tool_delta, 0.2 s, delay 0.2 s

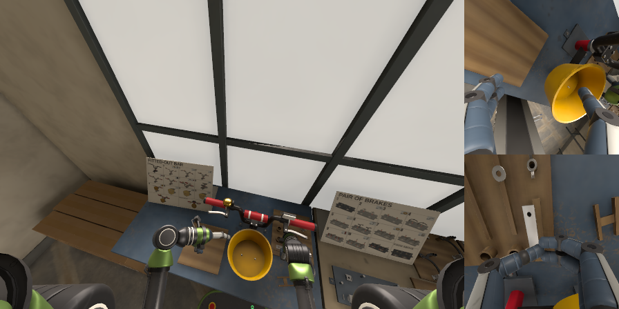R 258 883 227, 0 100 2, -27 2 -96, 0, tips 0 -5 128, 12 5 130, -12 5 130. L -80 743 218, 37 93 9, 90 -38 22, 119, tips 0 69 146, 12 -68 147, -12 -67 147. Base. Camera 1703, 0 69 72, 100 0 0

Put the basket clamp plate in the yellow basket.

R500504493503499501501t500501500i500499500m500499499 L504497500502502500466t500482500i500518500m500518500 B500500500
